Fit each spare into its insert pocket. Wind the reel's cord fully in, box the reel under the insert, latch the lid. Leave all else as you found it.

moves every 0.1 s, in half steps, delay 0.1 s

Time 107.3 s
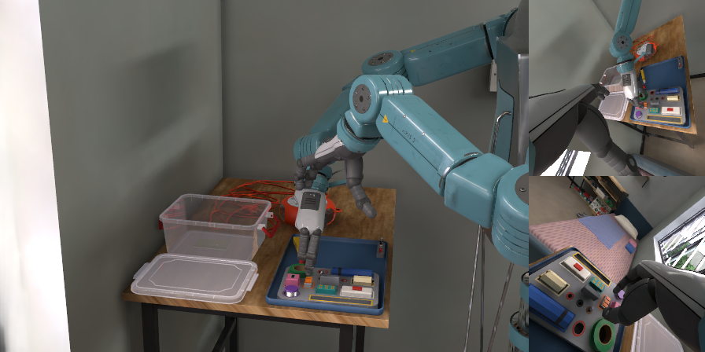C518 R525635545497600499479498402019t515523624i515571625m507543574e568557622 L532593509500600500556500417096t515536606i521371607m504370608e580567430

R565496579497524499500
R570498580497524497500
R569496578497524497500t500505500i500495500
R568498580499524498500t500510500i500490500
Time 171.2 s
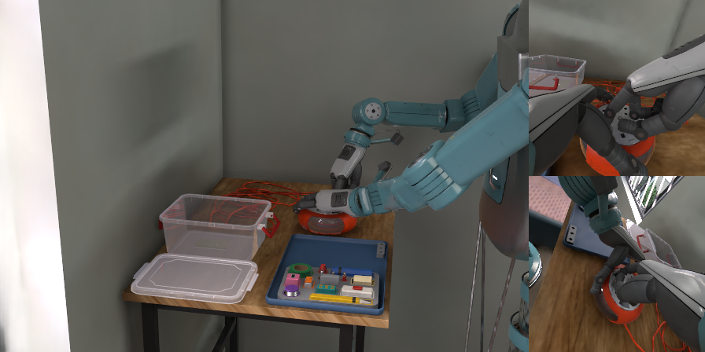C518 R550636633507599508429511431000t533578594i529608622m505540564e632586658 L540640629499561580600508495096t518524616i523389620m505379617e576585524

R462502513
R466500523i500503498
R472500531i499502499 Lt497480506m500517504
R481502538i499502499
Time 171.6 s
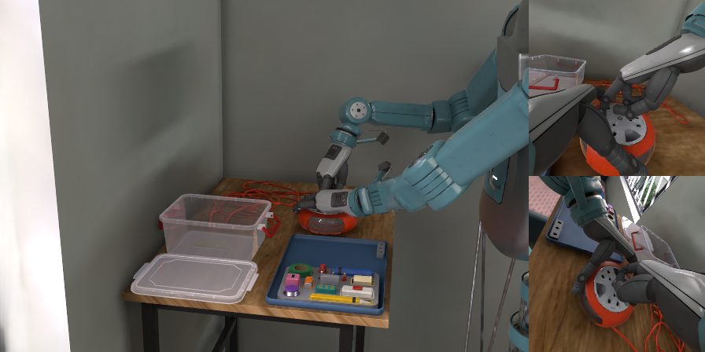C518 R542636635507599508429511431000t533578594i530610621m505540564e624587656 L540640629499560580600508495096t518524616i523389620m505379617e576585524

R489502541
R500502543i499500500
R512500540
R523500534i499499501e523496510
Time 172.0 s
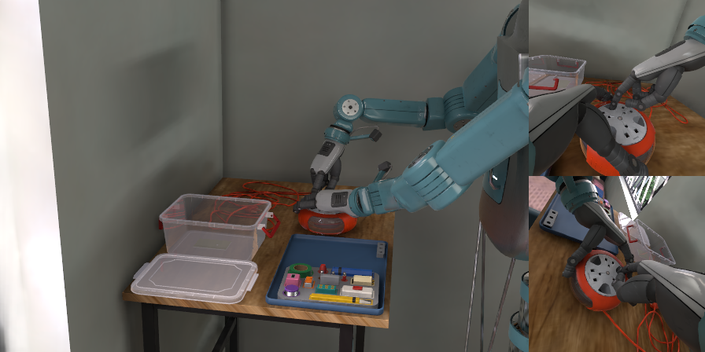C518 R540636643507599507429510431000t533578594i529612620m505540564e622585658 L540640629499560580600508495096t518524616i523388620m505379617e576585524

R529502529i499498501 Lt496482506i496519504
R536502520
R539502510i500497501
R540502497i500497501
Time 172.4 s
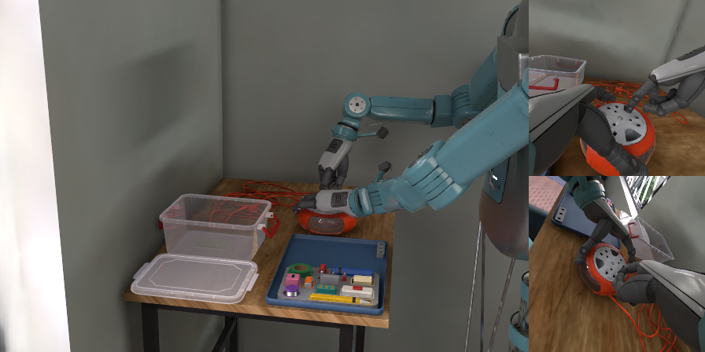C518 R546636649507599508429510431000t533578594i528612621m505540564e628583660 L540640629499560580600508495096t518524616i523389620m505379617e576585524

R538502487
R534502477
R527502471i501499500
R516502465i502499500
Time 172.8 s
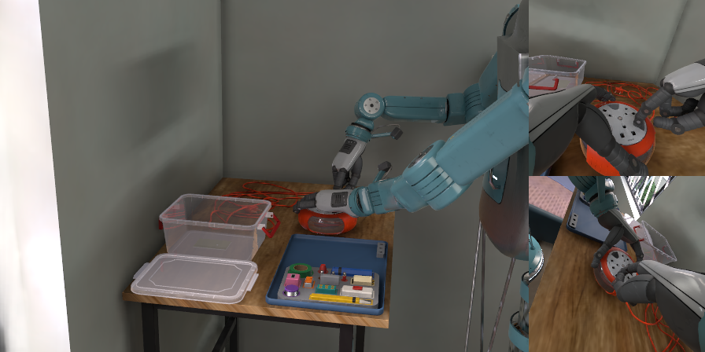C518 R554636647507599508428510431000t533578594i528609621m505540564e637583662 L540640629499560580600508495096t518524616i523389620m505379617e576585524

R507500460i502500500 Lt495483506m501518505
R497502460
R487502462
R476500467i501502500
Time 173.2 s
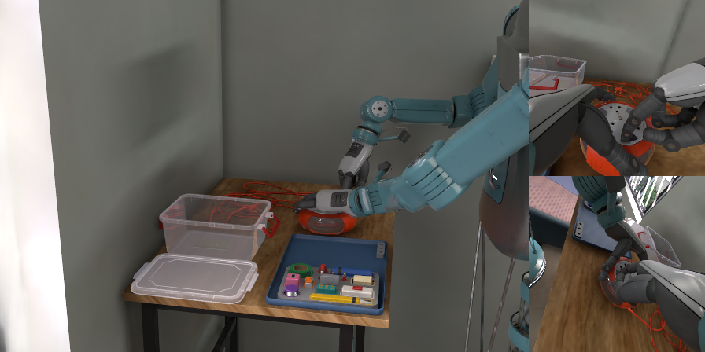C518 R556636639507599508428511431000t533578594i529608622m505540564e638584660 L540640629499560580600508495096t518524616i523389620m506379617e576585524

R469500472
R463500483i500502499 L500512500
R460502493i500502499
R458500504i500503499
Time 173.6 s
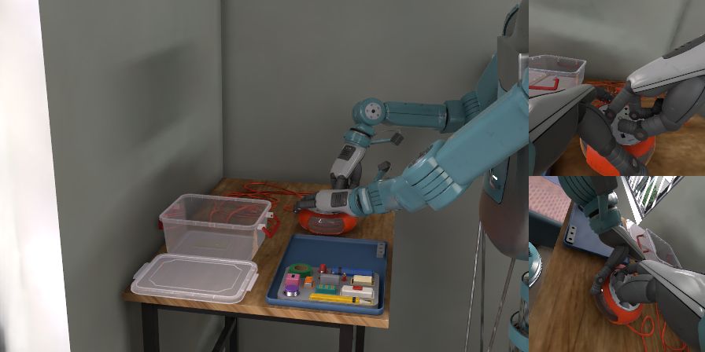C518 R550636633507599508429511431000t533578594i529608622m505540564e632587657 L540640629499560580600508495096t518525616i523389620m506379617e576585524

R460500514i500503499
R464500523 Lt495484505i495519504
R472502531i500502499
R481502538
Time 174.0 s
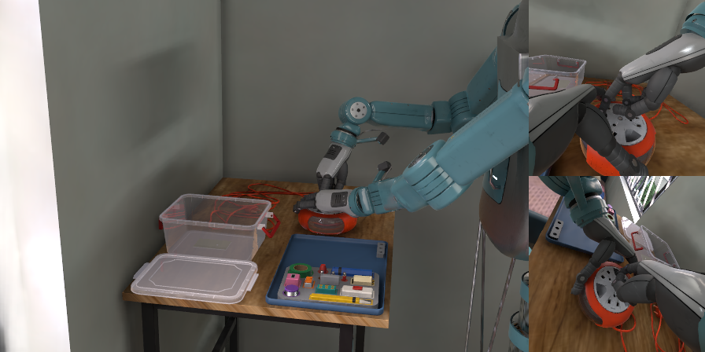C518 R542636635507599507429511431000t533578594i529610622m505540564e624587656 L540640629499560580600508495096t518525616i523389620m506379617e576585524

R491500541i499501499
R500500543
R510500541
R522502537
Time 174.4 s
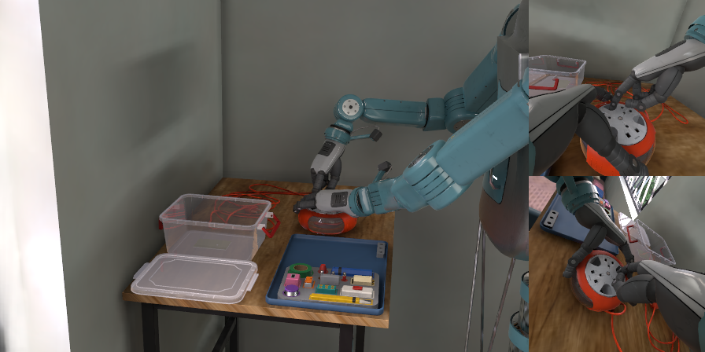C518 R540636643507599507429510431000t533578594i530613620m505540564e622585657 L540640629499560580600508495096t518524616i523389620m506379617e576585525

R530502531i498498501
R536502520
R541502509 Lt496484506i495520505
R542502498
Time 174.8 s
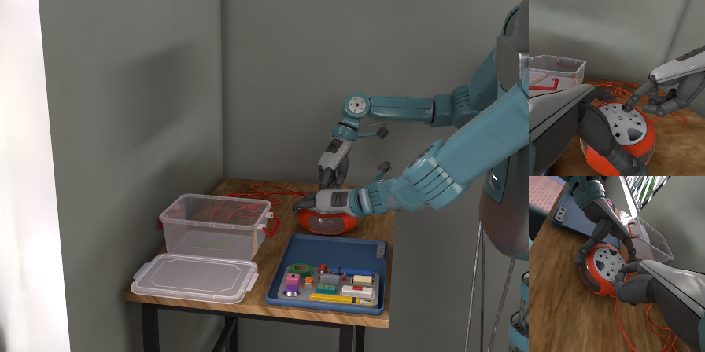C518 R546636649507599508428510431000t533578594i528615619m505540564e628583660 L540640629499560580600509495096t518524616i523389620m506379617e576585525

R541502485i502495502
R537504474i503495502
R530504464i504495502
R517502463i503497501
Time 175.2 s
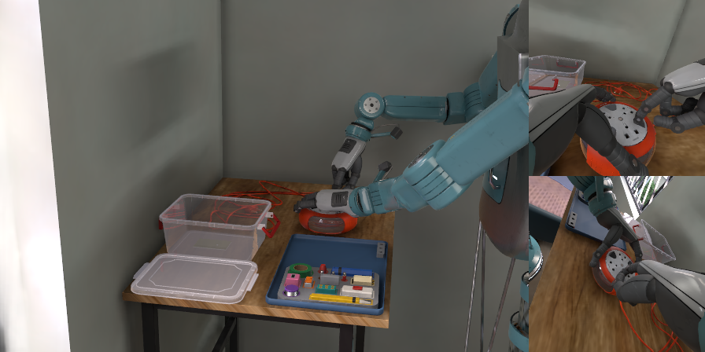C518 R554636647507599508428510431000t533578594i526610621m505540564e637582662 L540640629499560580599509495096t518525616i523390621m506380618e576585524

R508502458i504499501
R496502458i504500500e496518484
R487500462i503502499
R476500469i502502499
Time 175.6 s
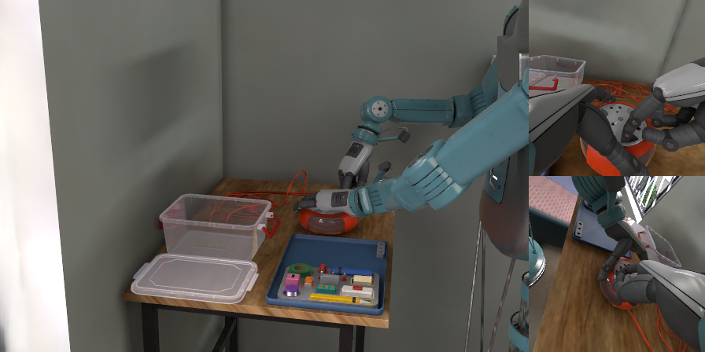C518 R556636639507599508428510431000t533578594i529606623m505540564e638584660 L540640629499560580599509495096t518525616i523390621m506380618e576585524

R468502474i501503499
R462502481i500503499
R459502491i500504499
R460500502
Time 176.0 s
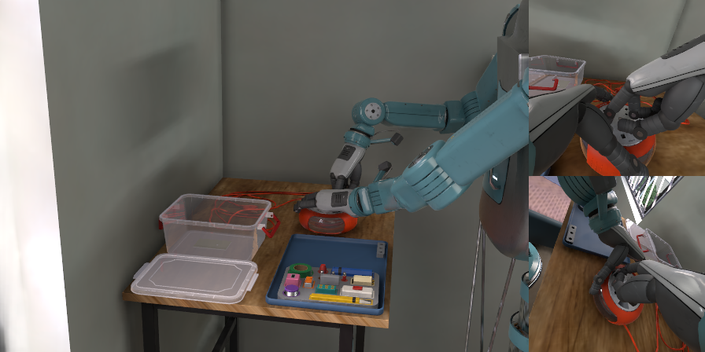C518 R550636633507599508428511431000t533578594i530607622m505540564e632587657 L540640629499560580599509495096t518525616i523390621m506380618e576585524

R460500512i500505498
R471500514
R486500508i500505498
Ri500506498
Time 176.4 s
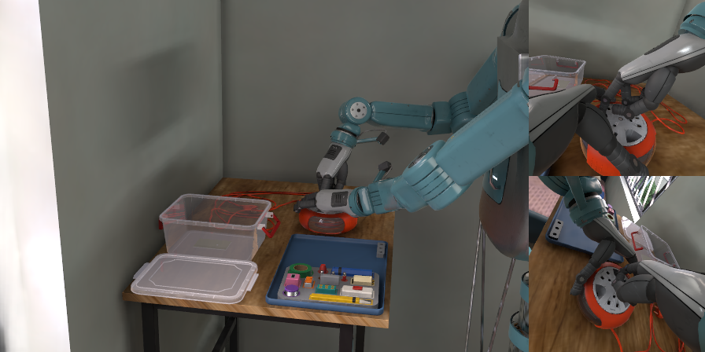C518 R543636635508599508429511431000t533578594i530608622m505540564e625587656 L540640629499560580599509495096t518525616i523390621m506380618e576585524

Ri499506498
hold
R495502504i499507497
R487502516
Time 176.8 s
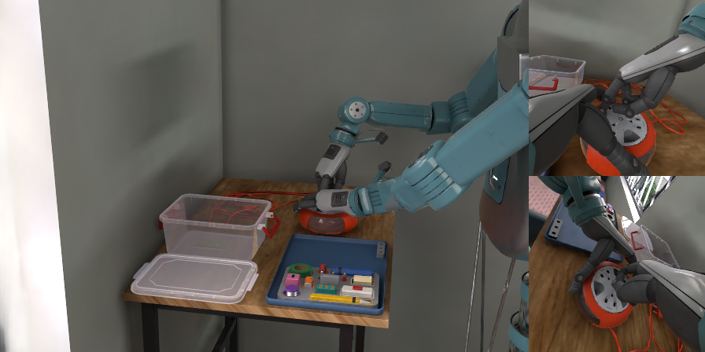C518 R543636635507599508429511431000t533578594i529608622m505540564e625587656 L540640629499560580599509495096t518525616i523390621m506380618e576585524

R482500529i500507497
R484500539
R492500544
R505500543i499504498
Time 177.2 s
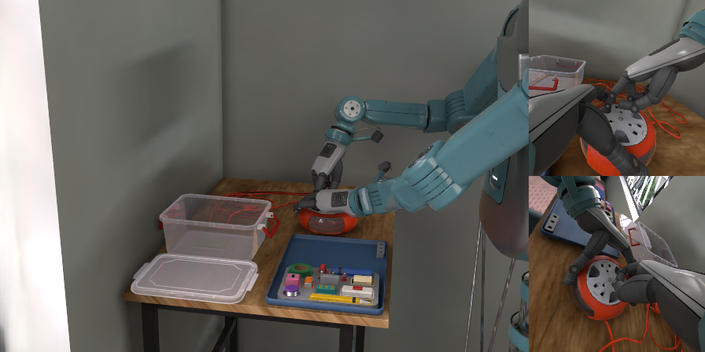C518 R540636640507599507429511430000t533578594i530611621m505540564e622586656 L540640629499560580599509495096t518525616i523390621m506380618e576585524

R516500539i498501499
R526502532i499500500
R534502525i499497501
R538502514i500496502 Li495520504m502518504
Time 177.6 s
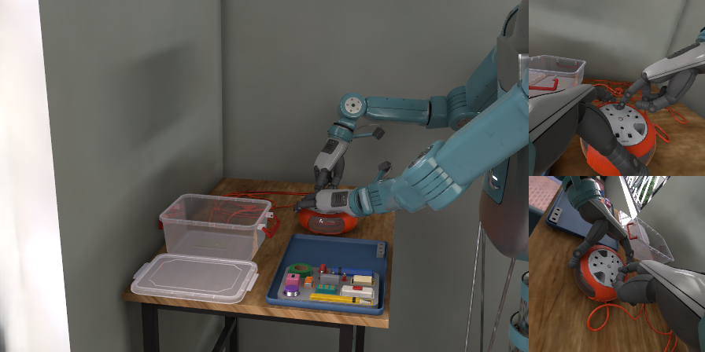C518 R543636648507599508429510431000t533578594i528616618m505540564e625584659 L540640629499560580599509495096t518525616i523390621m506380618e576585524

R541502505i501495502
R540502492i502495502
R539504480i502497501
R531504470i503498501
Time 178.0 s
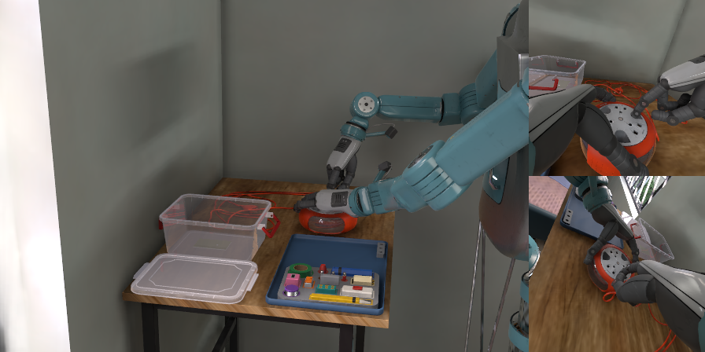C518 R551636649507599508428510432000t533578594i525611621m505540564e634583662 L540640629499560580599509495096t518525616i523390621m507380618e576585524

R524502464i503499501
R513502458i504499501
R503502455i505502500
R492502456i505503499
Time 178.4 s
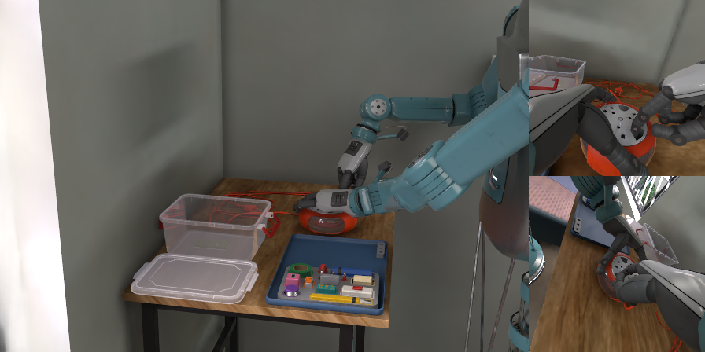C518 R556636643507599508428510432000t533578594i525607623m505540564e639583661 L540640629499560580599509495096t518525616i523390621m507380618e576585524

R482502462i505502499
R472502468i503502499
R462500477
R460500486i501504498
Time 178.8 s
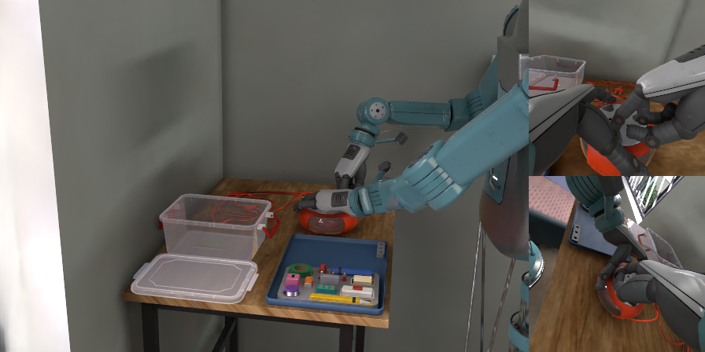C518 R553636635507599508428511431000t533578594i530607623m505540564e635586659 L540640629499560580599509495096t518525616i523390621m507380618e576585524

R460502497
R460502508i500505498
R461500516i500506498
R468500526 Li495521504m500518504
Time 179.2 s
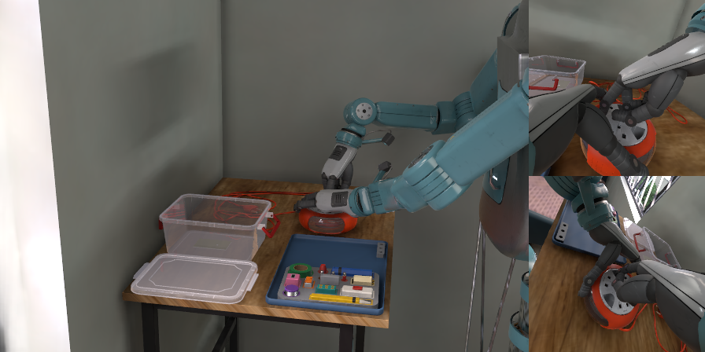C518 R545636634508599508429511431000t533578594i531608622m505540564e627587656 L540640629499560580599509495096t518525616i523390621m507380618e576585524

R475500534i499506498
R483500542
R492500544i498504498
R505500543i497502499
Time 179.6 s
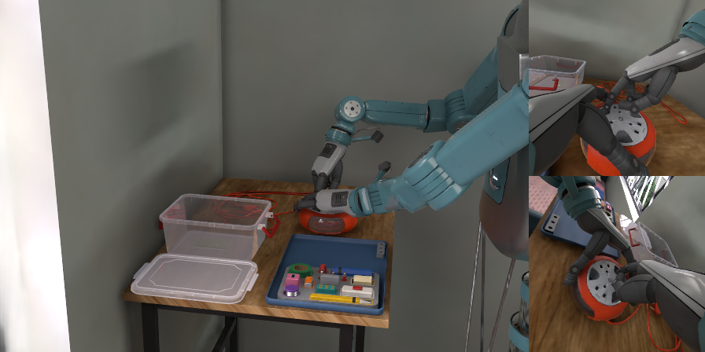C518 R540636640507599507429510430000t533578594i532612621m505540564e622586656 L540640629499560580599509495096t518525616i523390621m507380618e576585524

R517500541i496499500
R525502535i496499500
R533502528
R539502516i499497501
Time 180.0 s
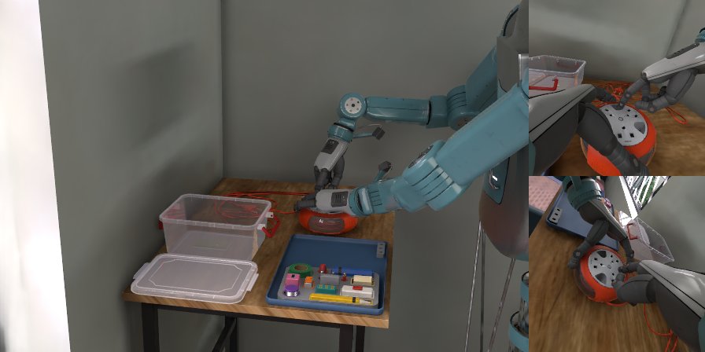C518 R543636647507599508429510431000t533578594i529617618m505540564e625584659 L540640629499560580599509495096t519525616i523391621m507380618e576585525

R544500506i500495502e542498508
R543502493i501494503
R541504479i504495503
R535504468i505495502
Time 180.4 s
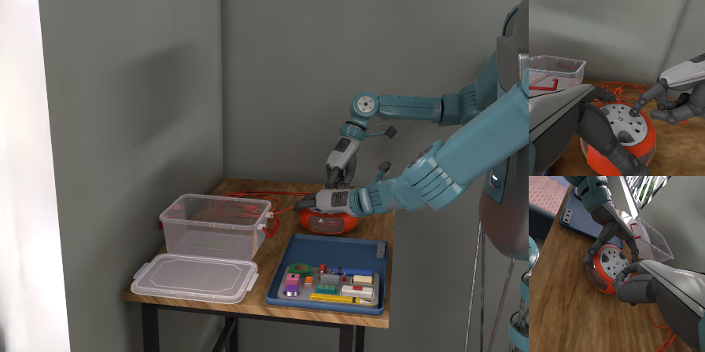C518 R551636649506599508428510432000t533578594i523613619m505540564e634583661 L540640629499560580599509495096t518525617i523390621m506380618e576585524

R527504461i506497502
R515504457i504498501
R504504457i505500500
R492502460i504500500
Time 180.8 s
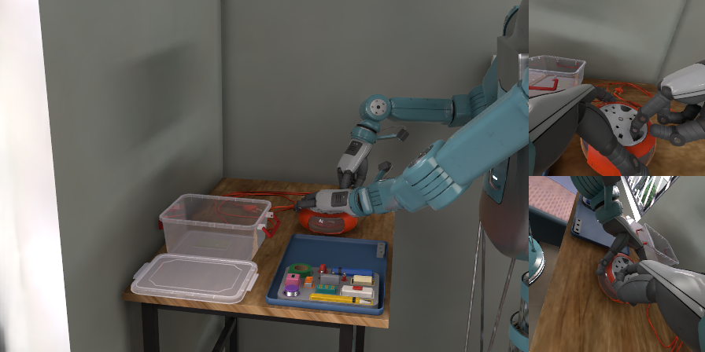C518 R556636642507599508428510431000t533578594i527606623m505540564e639584661 L540640629499560580599509495096t518525617i523391621m507380618e576585525

R482500462
R472500468
R464500476i502507497
R460500486i501508497
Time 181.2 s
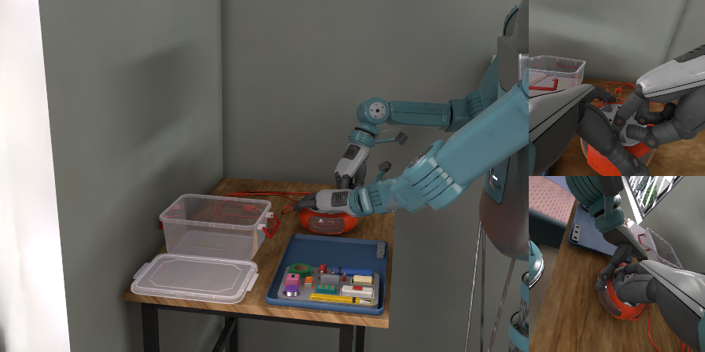C518 R553636635507599508428511431000t533578594i530603624m505540564e635586658 L540640629499560580599509495096t518525617i523390621m507380618e576585525

R457500496i501509496
R457500507i500507497
R462500518i500508497
R468500526i499507498
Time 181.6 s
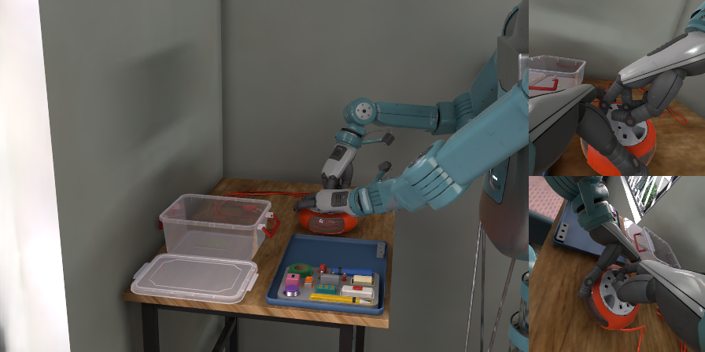C518 R545636634508599508429511431000t533578594i531606622m505540564e627588656 L540640629499560580599509495096t518525617i523390621m507380618e576585525

R475500534i498506498
R482500540i498506498
R492500544i497505498
R504500546
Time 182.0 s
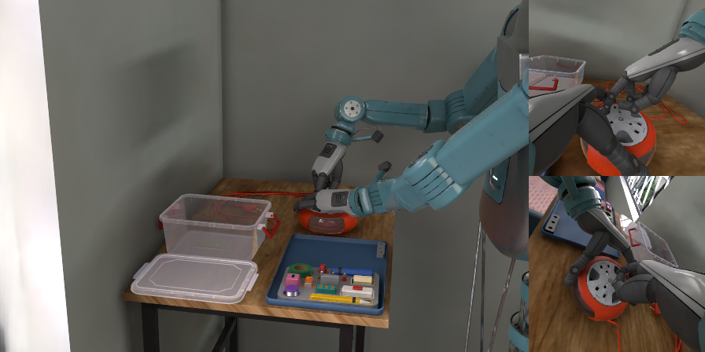C518 R540636640508599507429511430000t533578594i531612621m505540564e622586656 L540640629499560580599509495096t518525617i523391621m507380618e576585525

R515500541i497501500
R526502532 Li496521504m500519504
R534502525
R538502514i500497501
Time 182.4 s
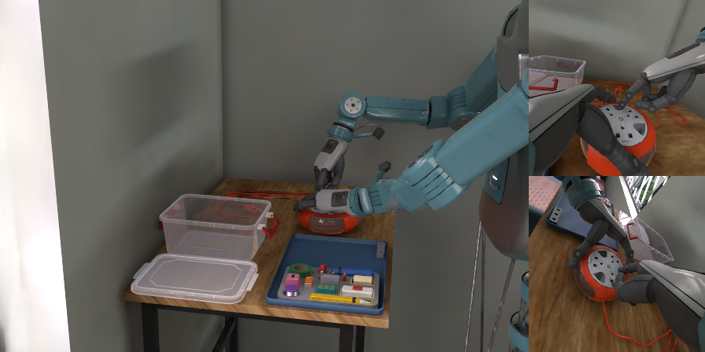C518 R543636648507599508429510431000t533578594i528617619m505540564e625584659 L540640629499560580599509495096t519525617i523391621m506380618e576585525

R541502505i501496502
R540502492i501495502
R539504480i502495502
R530504468i503496501
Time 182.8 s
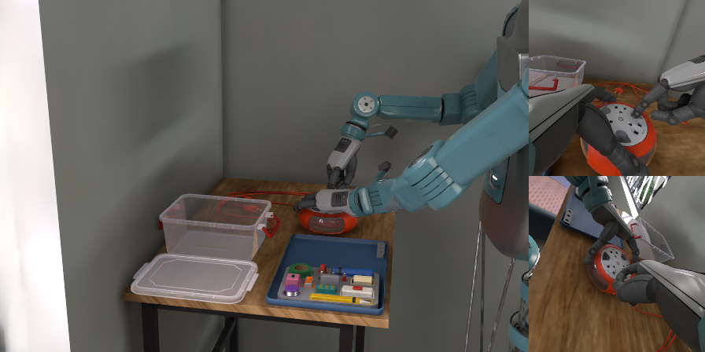C518 R551636649507599508428510432000t533578594i524612621m505540564e634583662 L540640629499560580599509495096t519525617i524391621m507380618e576585524

R522502463i503498500
R512502461i504500499
R503502460i505502499
R492502460i505501499
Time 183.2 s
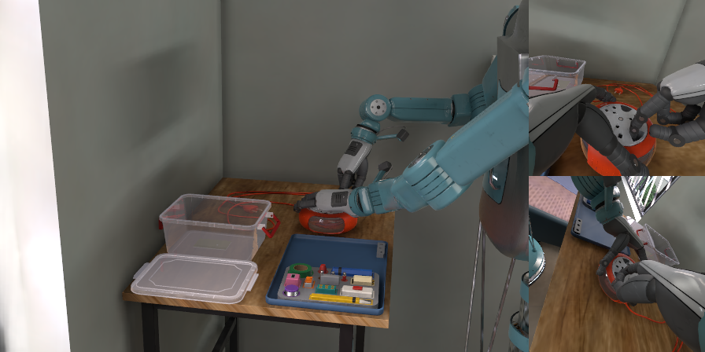C518 R556636642507599508428510431000t533578594i526606622m505540564e639583661 L540640629499560580599509495096t519525617i524391621m507380618e576585524

R481500465
R472500468
R464500476i501504499
R460500486i501505499
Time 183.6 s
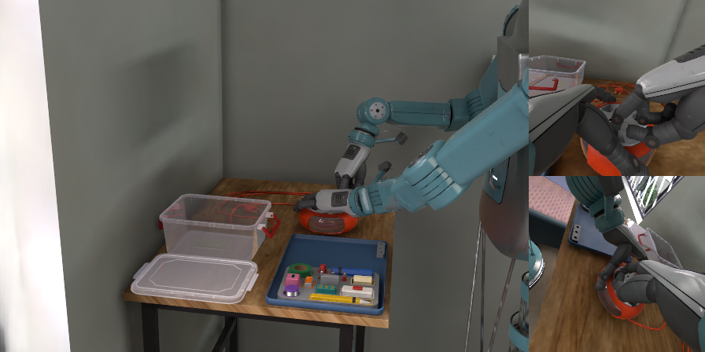C518 R553636635507599508428511431000t533578594i530604622m505540564e635586659 L540640629499560580599509495096t519525617i524391621m507380618e576585525

R457500496i500506498
R457500507i500506498
R463500515i500506498
R477500512
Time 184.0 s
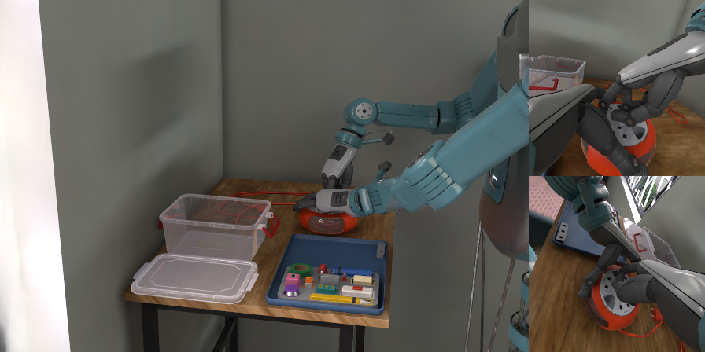C518 R545636634508599508429511431000t533578594i530606622m505540564e627587656 L540640629499560580599509495096t519525617i524391621m507380618e576585525

Ri499506498
hold
Ri498507498
Ri498508498
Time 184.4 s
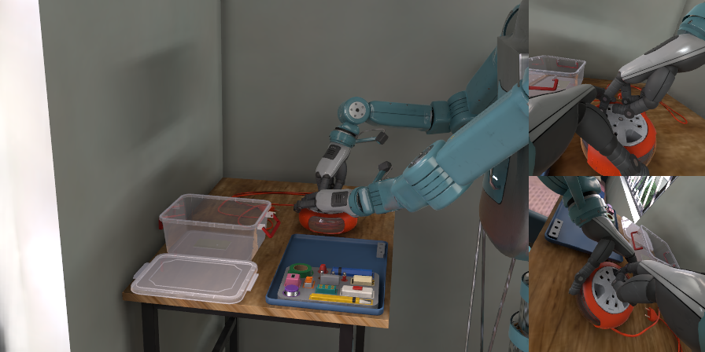C518 R543636635507599508429511430000t533578594i530607622m505540564e625587656 L540640629499560580599509495096t519525617i524391621m507380618e576585525

R491502510i498508497
R482502525i499510496
R480500536
R487500542i498508497
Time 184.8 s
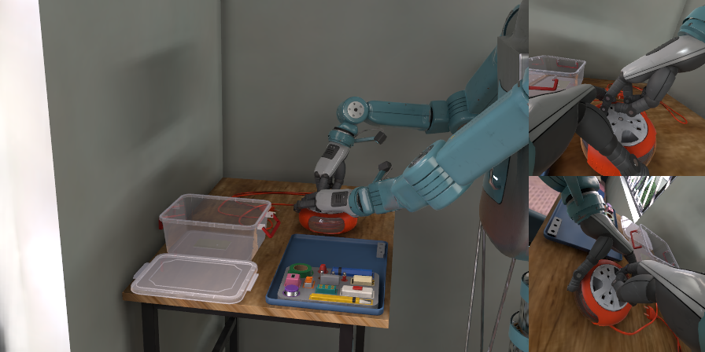C518 R542636637507599507429511430000t533578594i529609621m505540564e623587656 L540640629499560580599509495096t519525617i524391621m507380618e576585525

R497500545
R509500544 Lt497483506m499519505
R520500539i497499500e522496511
R529500534
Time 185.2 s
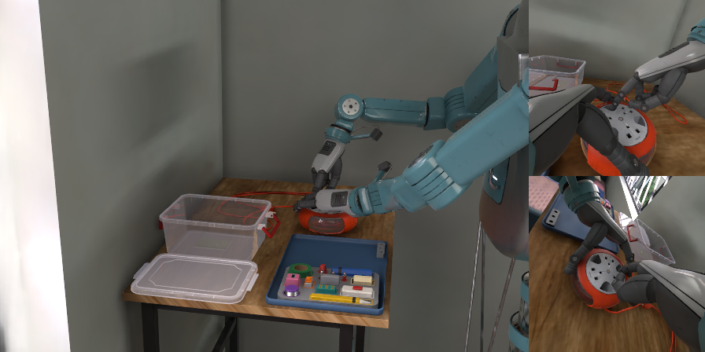C518 R541636645507599507429510430000t533578594i530619618m505540564e623585658 L540640629499560580599509495096t519525617i524391621m507381618e576585525

R538502523
R542502513
R544502501i500496502 Lt496483505i496519504
R544504486i503494503
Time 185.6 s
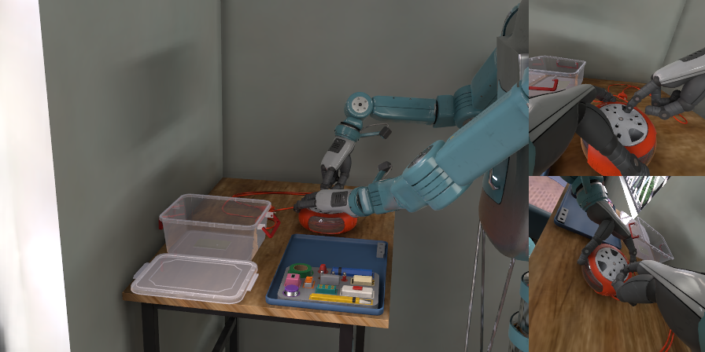C518 R548636649507599508428510431000t533578594i524618617m505540564e630584660 L540640629499560580599509495096t519525617i524391621m507381618e576585524

R539504475i506494503
R532504463i508494503
R520502459i507498501
R508502458
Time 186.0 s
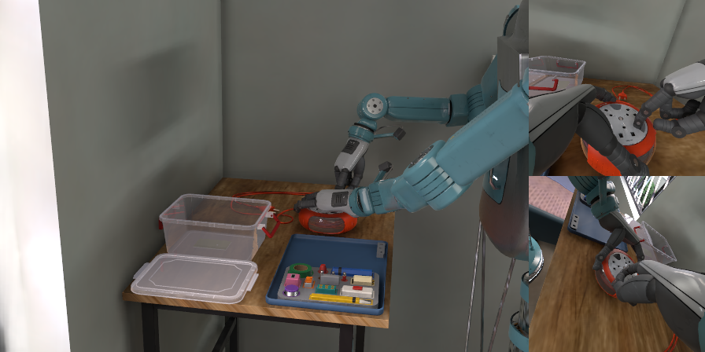C518 R555636646507599508428510432000t533578594i525608622m505540564e638583661 L540640629499560580599509495096t519524617i524390621m507380618e576585524

R498502460i505500500
R488502460
R477502466
R469500472i502506498
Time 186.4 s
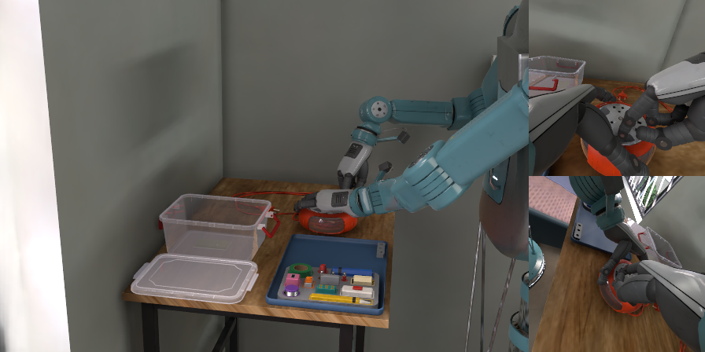C518 R555636637507599508428511431000t533578594i530604624m505540564e637585659 L540640629499560580599509495096t519524617i524390621m507380618e576585524

R462500481
R458500492i501509497
R458500502i500509496
R458500513i500509496
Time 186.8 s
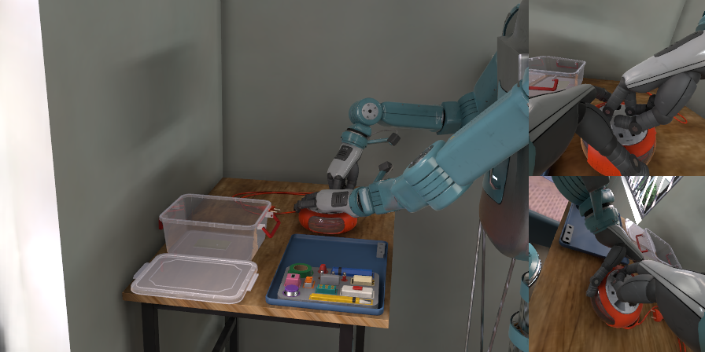C518 R548636633508599508429511431000t533578594i531604624m505540564e630588656 L540640629499560580599509495096t519524617i524390621m507380618e576585524

R463500522
R469500530i499507497
R477500538i498506497
R486500545
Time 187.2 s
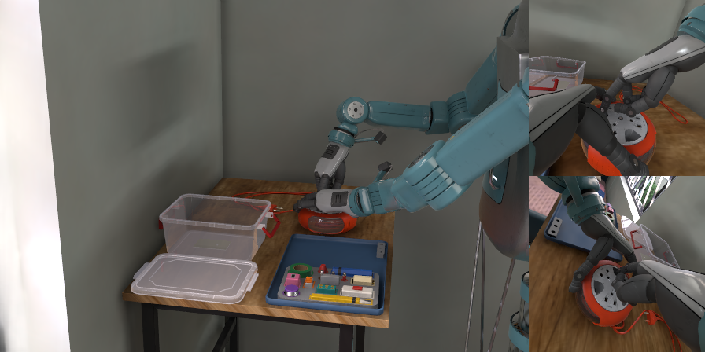C518 R542637637508599508429511430000t533578594i532609621m505540564e623587656 L540640629499560580599509495096t519524617i524390621m507380618e576585525

R499500546i497503499
R508498546i496500501
R511498537i495497502 Lt495486505i496518504
R505498524i494494504 L500514494498498494500
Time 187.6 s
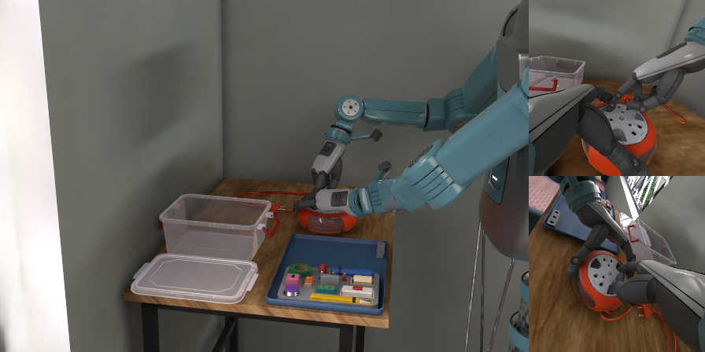C518 R541637644508599507430511430000t533578594i533619617m505540564e623585657 L540640629499560580599509494096t519523617i524391621m507380618e576585525

Ri494492504 Li495516503
Ri495492504
Ri496494503 Lt496486504i495515503m498519504
R502502510i497493503
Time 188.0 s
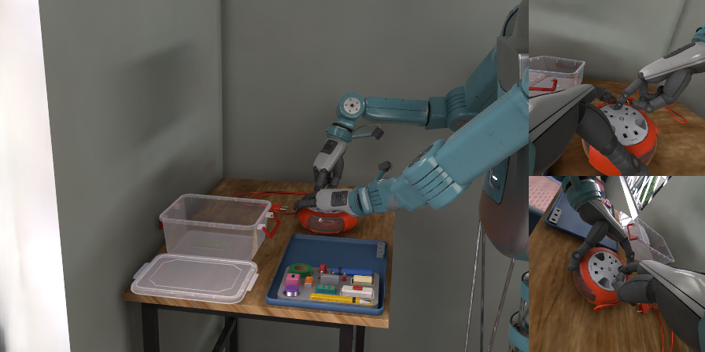C518 R542636646507599507429510430000t533578594i529616619m505540564e624585658 L540640629499560580599509494096t518524617i525392621m508380619e576585525

R512502519i497492503
R525502529 L498514494
R537502526i498490504
R544502517
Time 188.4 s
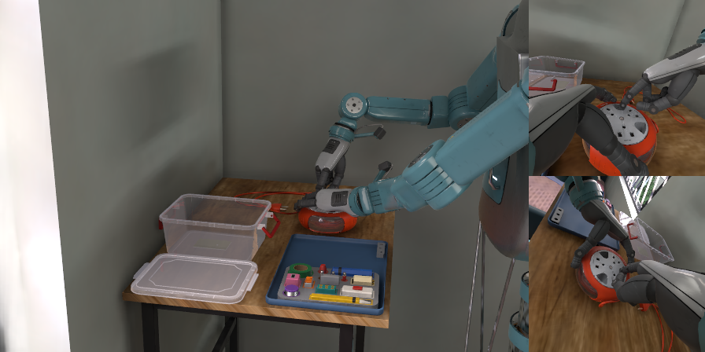C518 R544636648507600507429510430000t533578594i527617618m505540564e626584659 L540640629499560580599509494096t519523617i525392621m508380619e576585525

R545502503i500488504 Lt497487504i495512503m497518504
R544502491i502487505
R541506474i505487504
R533506465i507492503
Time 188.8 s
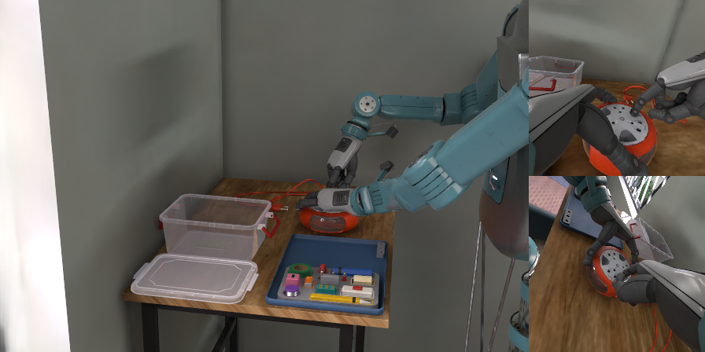C518 R552636649506600508427510432000t533578594i520608622m505540564e635583662 L541639629499560580599510494096t518523617i524394622m508381619e576585525

R517504463i506496501 Lt498488504i495510502
R507502460e505514487
R496502458i506504499 Lt498489504i495509502m497517504
R486502460i507508498
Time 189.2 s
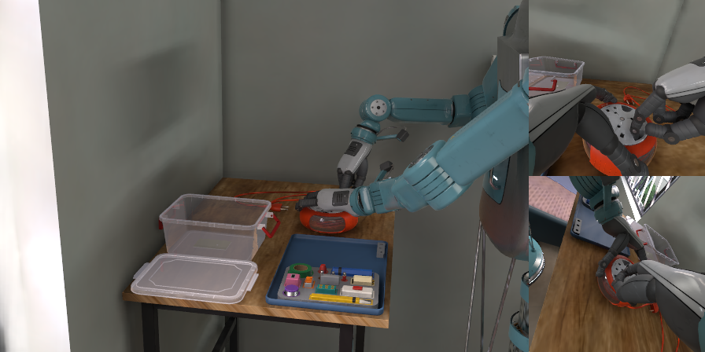C518 R556636642507599508428510431000t533578594i525597625m505540564e639584660 L541639629499560580599510494096t519523617i524394622m508381619e576585524

R474500468i506509498
R465500473i504510497
R461500484 Li495508501m497516503
R458500492i502509497
